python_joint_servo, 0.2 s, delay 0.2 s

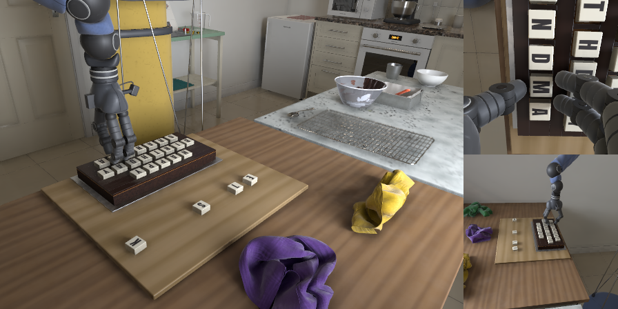R joints 63 61 -95 114 -68 -24 131, 553 -376 74, 1 0 -100, 99 14 1, 32, tips 0 -28 177, 15 26 179, -15 27 178. Torso joints 885. Base. Camera 1334 -627 475, -69 56 -46, 61 79 4
arm.servo_j([1.091, 1.073, -1.650, 1.995, -1.186, -0.423, 2.281])
arm.gripper.move(0.032)
arm.move_thumb(0.000, -0.028, 0.177)
arm.move_index(0.015, 0.026, 0.179)
arm.move_middle(-0.015, 0.027, 0.178)
torso.move(0.885)
base.move(0.000, 0.000, 0.000)

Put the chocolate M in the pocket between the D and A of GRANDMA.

arm.servo_j([1.132, 1.117, -1.619, 2.089, -1.266, -0.397, 2.348])
arm.gripper.move(0.087)
arm.move_thumb(0.000, -0.057, 0.176)
arm.move_index(0.015, 0.055, 0.178)
arm.move_middle(-0.015, 0.055, 0.177)
